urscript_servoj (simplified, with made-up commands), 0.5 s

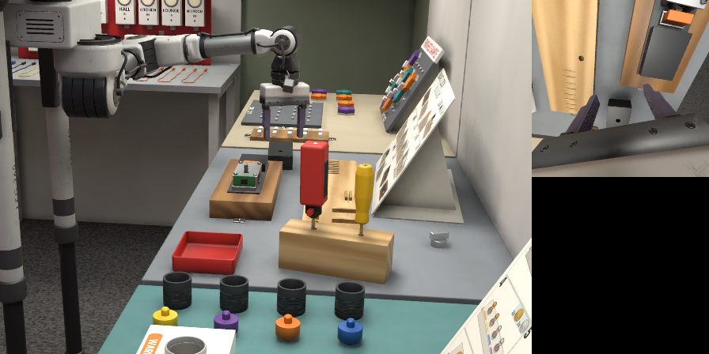R joints -93 93 82 103 -95 -97 57, 611 332 973, 0 1 -100, -92 -39 -1, 74. Torso joints 641. Base. Camera 719 -1506 1405, -8 96 -28, 100 9 2
servoj([-1.6283, 1.6266, 1.4235, 1.8037, -1.6495, -1.7016, 0.9916])
rq_move(83)
set_torso([0.641])
set_base([0.000, 0.000, 0.0000])

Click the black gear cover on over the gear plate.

servoj([-1.6458, 1.5998, 1.4390, 1.7146, -1.6062, -1.6989, 1.1927])
